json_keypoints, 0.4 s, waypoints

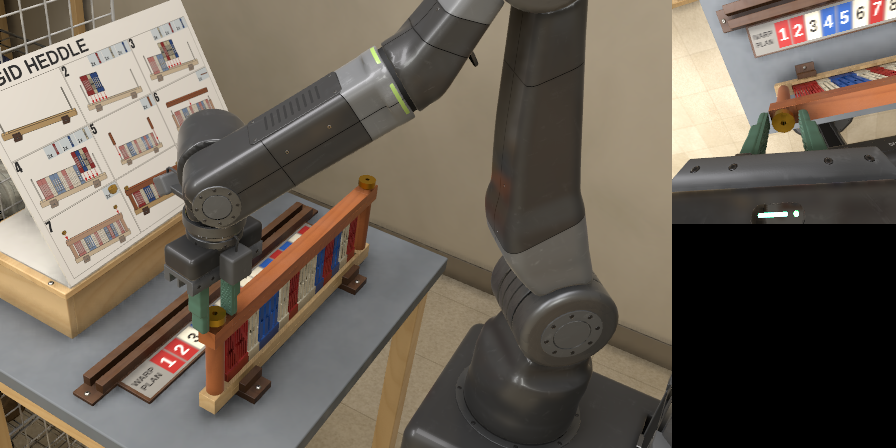R 409 199 172, 0 0 -100, -15 -99 0, 36. Base. Camera -11 744 801, 36 -73 -58, -86 -50 9
{"arm": {"points": [408.9, 199.3, 292.5, 413.0, 226.5, 172.4, 404.6, 171.3, 172.6]}, "base": [0.0, 0.0, 0.000]}

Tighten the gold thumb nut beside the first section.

{"arm": {"points": [408.0, 199.2, 292.9, 405.8, 209.1, 172.9, 411.1, 189.8, 172.9]}, "base": [-0.1, -0.2, 0.000]}
